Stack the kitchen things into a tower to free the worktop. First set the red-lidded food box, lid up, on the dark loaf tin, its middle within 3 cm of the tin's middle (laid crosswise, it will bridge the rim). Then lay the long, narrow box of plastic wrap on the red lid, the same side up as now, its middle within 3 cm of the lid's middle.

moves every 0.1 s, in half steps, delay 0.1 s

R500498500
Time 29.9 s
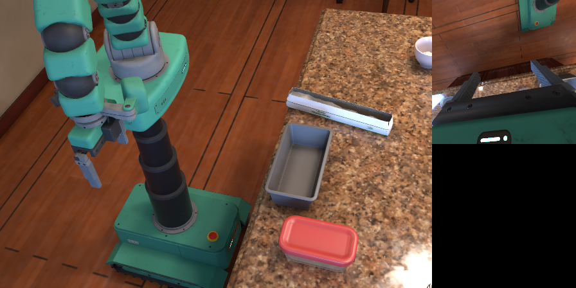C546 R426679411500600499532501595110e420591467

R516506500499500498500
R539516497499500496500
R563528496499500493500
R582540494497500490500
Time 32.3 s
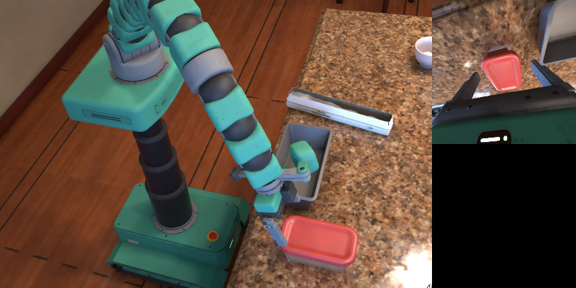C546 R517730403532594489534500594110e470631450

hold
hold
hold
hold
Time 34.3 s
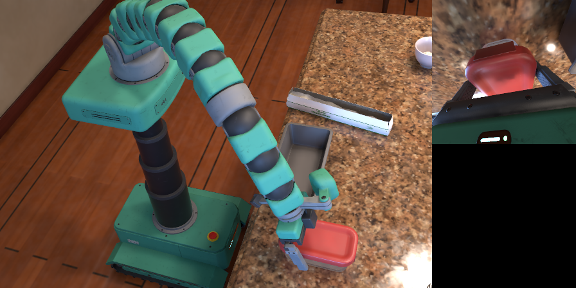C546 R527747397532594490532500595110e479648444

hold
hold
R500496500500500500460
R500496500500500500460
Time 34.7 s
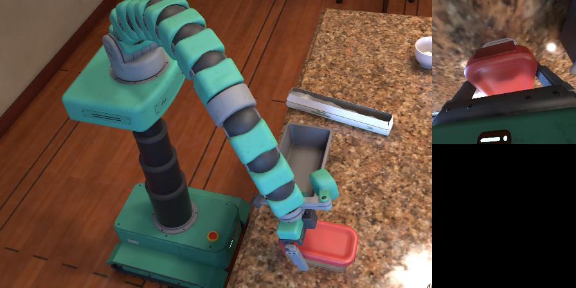C546 R528747397532594489532500595110e479648444

R500496500500500500460
R497496500500500500460
R497492500499500498490
R498470501499500498490
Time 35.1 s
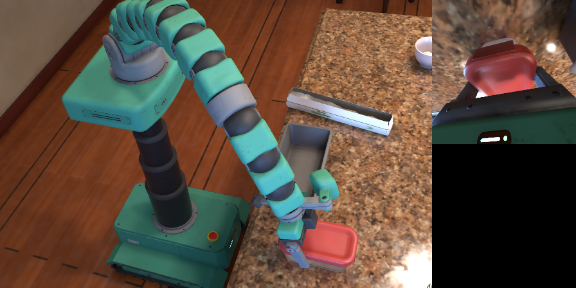C546 R527747397532594489532500595097e479648444

R500442503500500500490
R497418510
R497408522
R497416551
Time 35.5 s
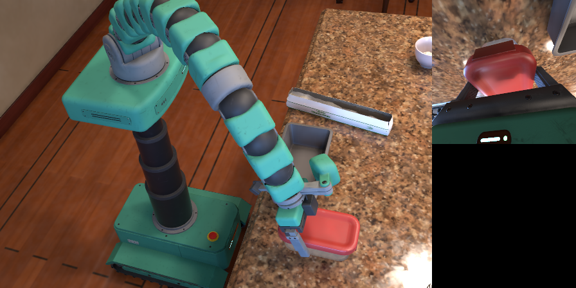C546 R527733398533594488532501595097e477640446

R495434578
R495462593
R495484603e507454566
R496492608e510460571
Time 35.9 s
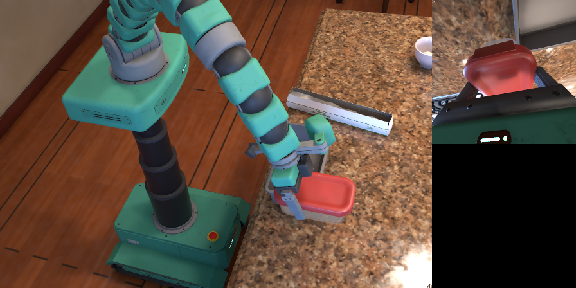C546 R527721415534593488532501595097e475624458

R494496609
R496498611
R494504609
R494508602
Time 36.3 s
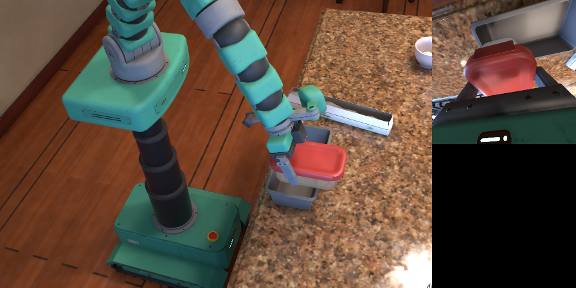C546 R526721438533593488532501595097e476616474

R495514588
R496514569
R497512548
R499506524
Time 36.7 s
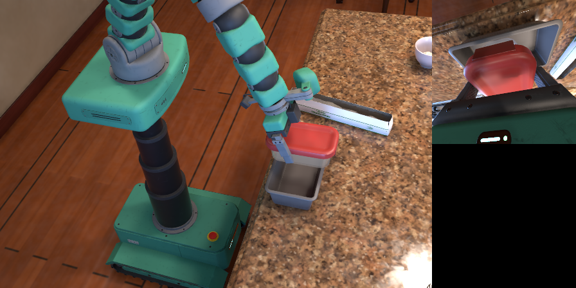C546 R525724455533594488532501595097e477613485

R499500508
hold
hold
hold
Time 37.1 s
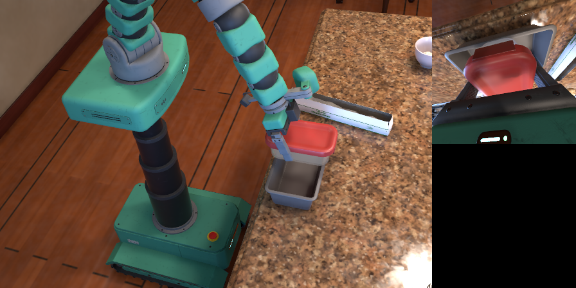C546 R525725457533594489532500595097e477614487

R499500498
R499504498
R498504497
R498504497
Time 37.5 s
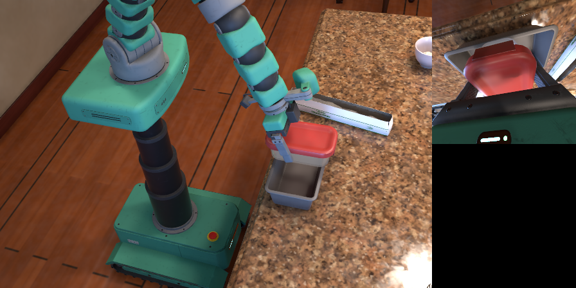C546 R525726457533594489532500595097e477614486

R498506497
R498506497
R498504497
R498504497
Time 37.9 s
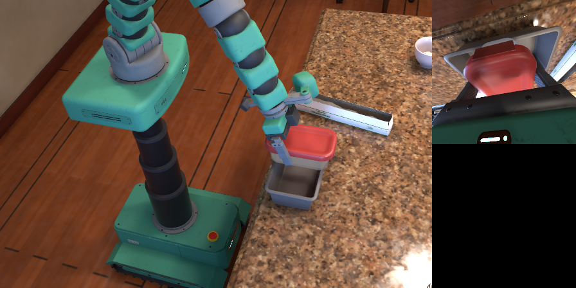C546 R525728456533594489532500595097e478616485

R499504498
R500504500
R500506500
R498496501
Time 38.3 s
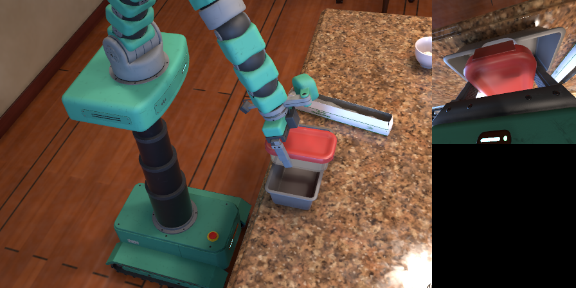C546 R525729456532594489532500595097e478617484

hold
R500498500
hold
hold
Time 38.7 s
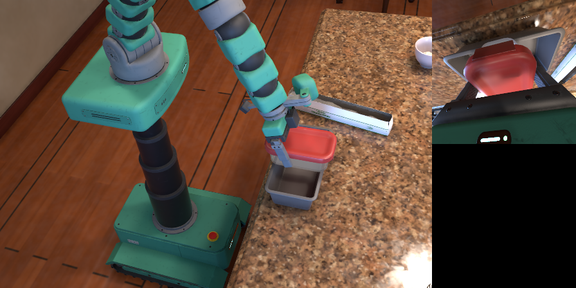C546 R524729456532594489532500595097e478617484

hold
R500498500500500500514
hold
hold
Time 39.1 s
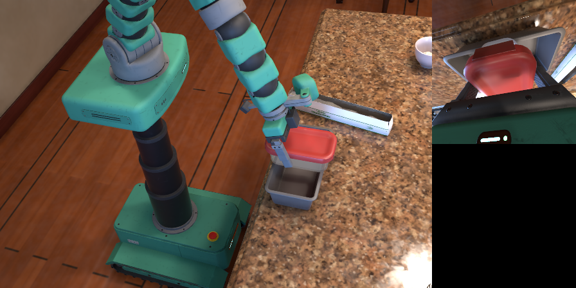C546 R525729456532594489532500595097e478617484

hold
hold
hold
R485474504
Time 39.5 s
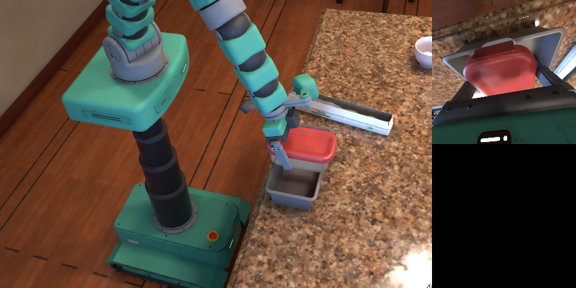C546 R525729456532594489532500595110e478617484

R473450508
R463430514
R461422521
R468424540501504502500
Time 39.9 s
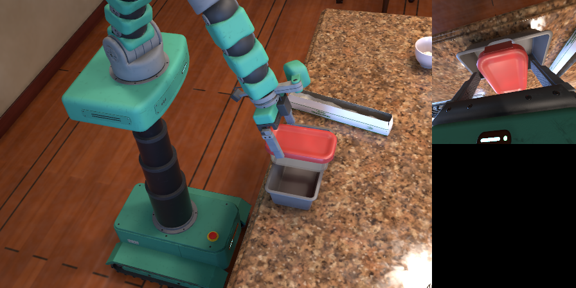C546 R519718458533594488532500595110e472609488

R484440561501506502500
R511474575501506502500
R533506584502508503500
R544522588502508503500
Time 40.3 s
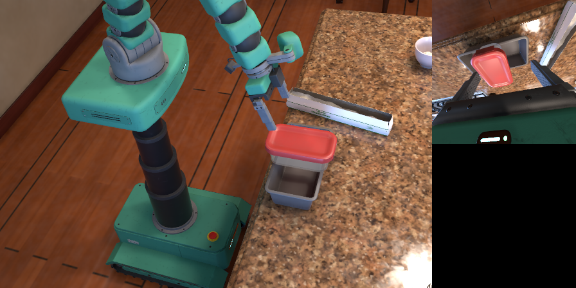C546 R518708471533594487536500593110e467600503

R544526585501508502500
R546526584502508499500
R546526584502508499500
R545526582500508500500
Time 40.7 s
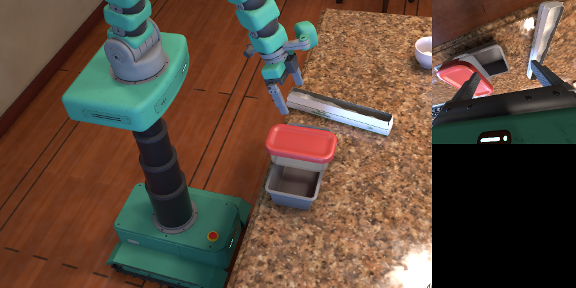C546 R529715490531594485543500590110e480603519

R545528582499508498500
R545532579500506497500
R542538576502506499500
R537546565502506499500
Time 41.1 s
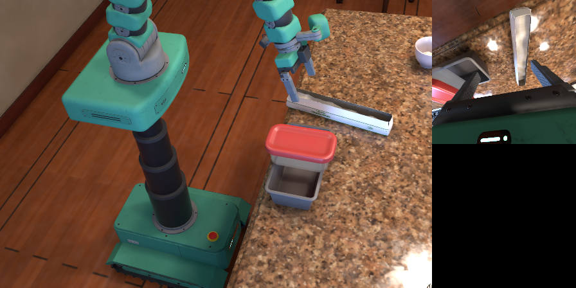C546 R539722508530594483548500588110e490609537

R528550552502506499500
R515546532
R504534515
R498516504
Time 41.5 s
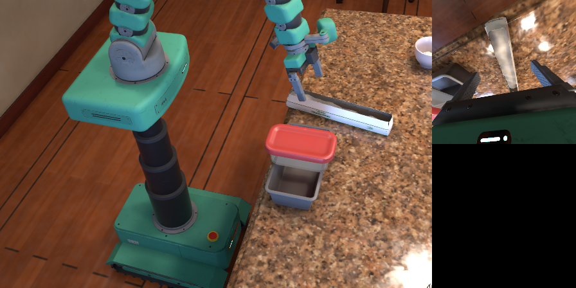C546 R544733518529594483551500586110e499618547

R498504501
hold
R497498500500500500500
R500500500500500500466
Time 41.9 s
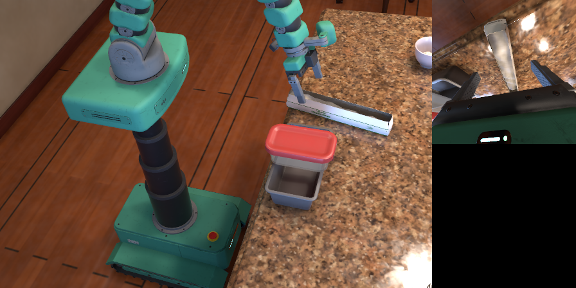C546 R544734518530594483551500586110e500620546

R512512493
R527526486
R535534483500498500500
R535532480499498498500
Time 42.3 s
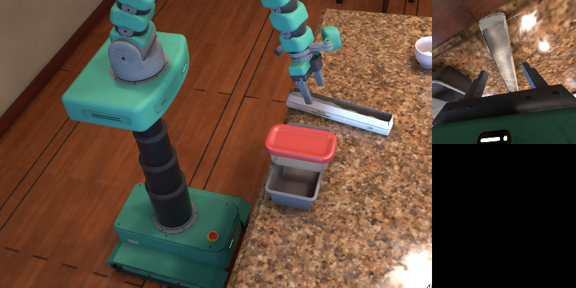C546 R548739517529594483551500586076e504623544

R537532479
R537532479
R531526481
R526520485
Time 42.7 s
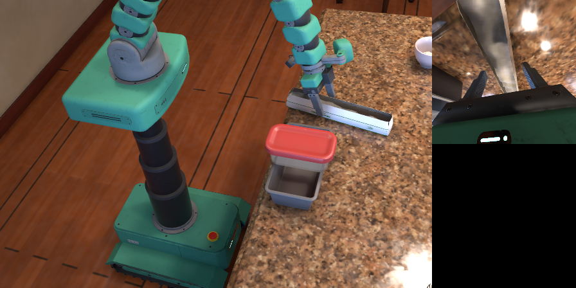C546 R556747512529594483550501586076e512631541

R523516487
R518512488
R509504493
hold
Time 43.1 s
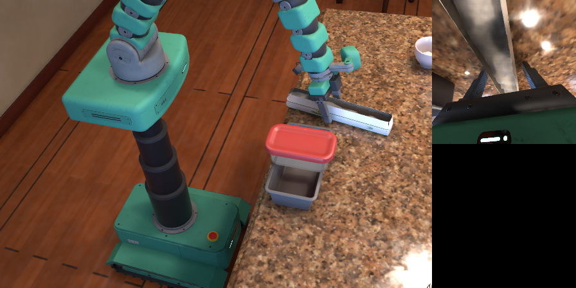C546 R560751510529594483550500586076e516637538

hold
hold
R500498500500500500460
R500498500500500500460
R500498500500500500460
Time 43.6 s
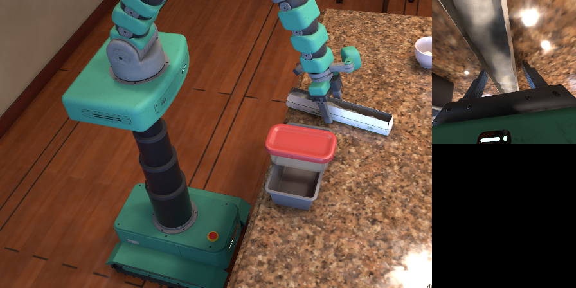C546 R561751509530594483550500587076e516637537

R498496501500500500460
R498498501500500500490
R500498500500500500490
R500492500500500500490
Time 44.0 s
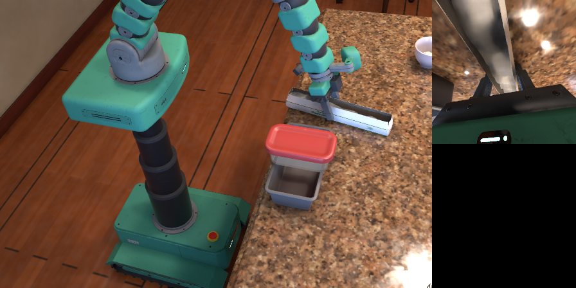C546 R561751509529594483550500587047e516637537

R500470500
R499442498e478464517
R494418492e468448518
R488404484500498500500e461436508
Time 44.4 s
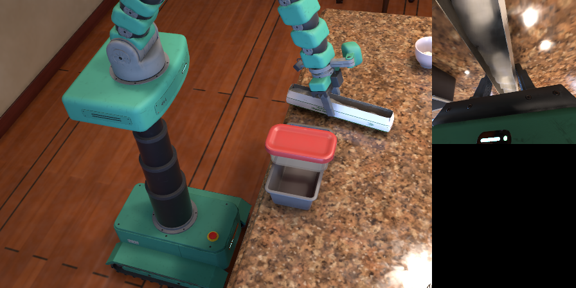C546 R561745509530594483550500587047e513633539

R481402469500496500500e456432489
R471412457500494500500e455438472
R463424440500492500500
R453436430500492500500
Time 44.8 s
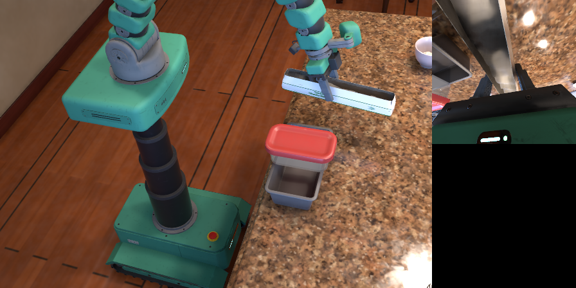C546 R557725503531594484547500588047e504618537

R448452421501492502500
R445460418500492503500
R445464418498490501500
R445466418500490500500
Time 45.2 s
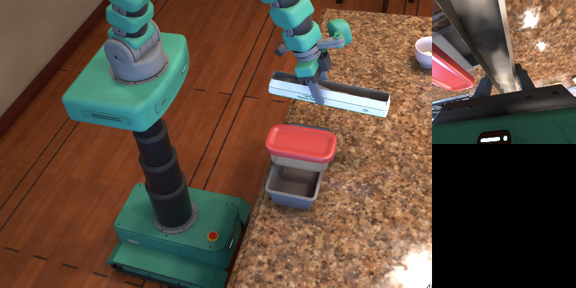C546 R546714486531594486541500591047e493608521

R443472415500492500500
R444480417498492501500
R448496421498492501500
R454512429500496500500
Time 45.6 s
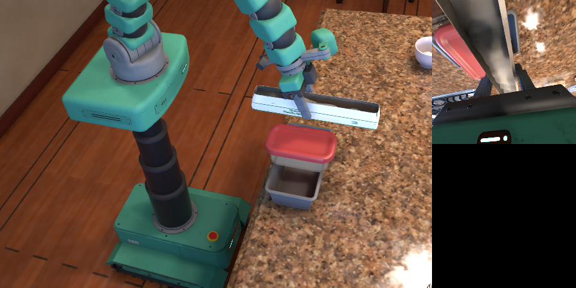C546 R534708468532594488534500594047e481603504

R466520448
R478518469
R488508489
hold
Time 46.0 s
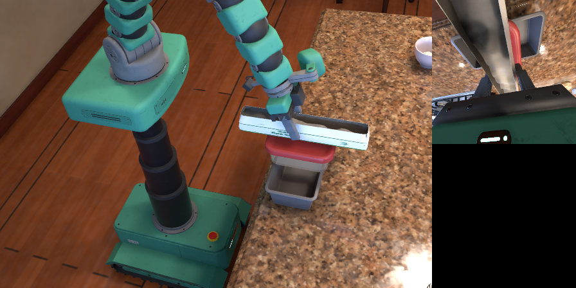C546 R527712456532594489532500595047e476606491

R498494501
hold
hold
R500500500
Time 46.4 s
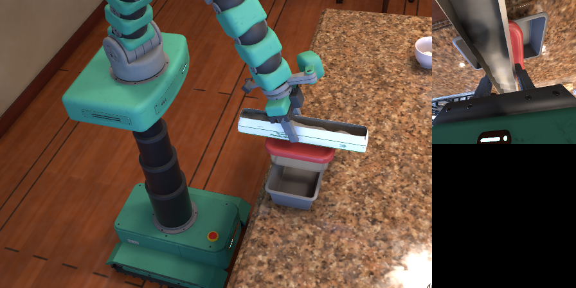C546 R527713455532594489533500595047e476606491

R500502500500498500500
R500504500
R499504498
R499504498
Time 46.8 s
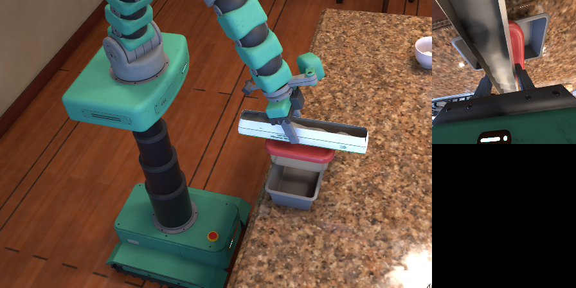C546 R527714455532594489532500595047e476607490

R498502501
R498504501
R498506501
R498506501
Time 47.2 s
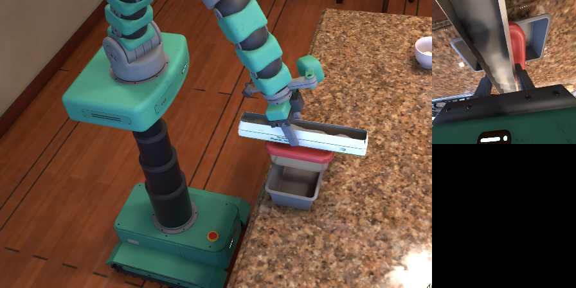C546 R527716455532594489532500595047e477608489

R498506501
R498496501
hold
hold
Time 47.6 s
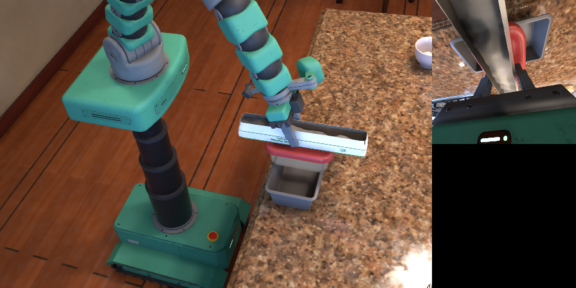C546 R527716455532594489532500595047e477609489

hold
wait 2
R500498500500500500538
hold
hold
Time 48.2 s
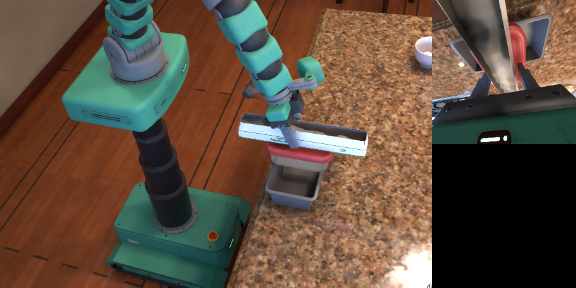C546 R527716455532594489532500595072e477609489

hold
R496492501
R484472505
R472446510
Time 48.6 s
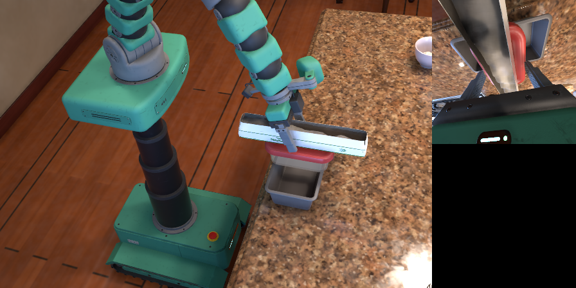C546 R526715455532594489532500595085e477609489

R462424513
R456414515
R454414516
R459422512
